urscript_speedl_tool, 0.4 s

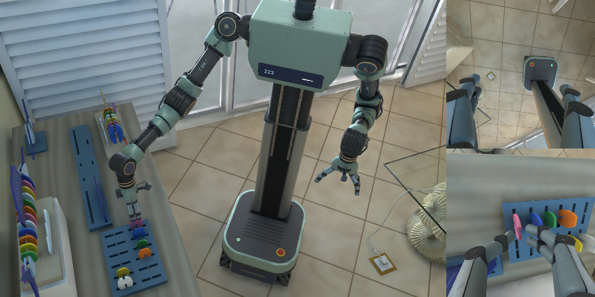R -301 1268 877, 7 98 -19, 35 -20 -91, 17, tips 0 -18 145, 12 16 146, -12 16 147. L 459 1156 946, 0 100 0, -95 0 32, 126, tips 0 75 145, 12 -74 147, -12 -74 147. Base. Camera 1375, 2 72 70, 100 -3 0

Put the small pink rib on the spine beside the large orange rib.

speedl(in_tool([0.000, -0.014, 0.037, 0.00, 0.01, 0.00]), a=5) # right
rq_move(222) # right
set_thumb([0.000, 0.000, 0.000]) # right
set_index([0.000, 0.000, 0.000]) # right
set_middle([0.000, 0.000, 0.000]) # right
speedl(in_tool([0.001, -0.001, 0.000, 0.00, 0.00, 0.00]), a=5) # left
rq_move(0) # left
set_thumb([0.000, 0.000, 0.000]) # left
set_index([0.000, 0.000, 0.000]) # left
set_middle([0.000, 0.000, 0.000]) # left
set_base([0.000, 0.000, 0.000])
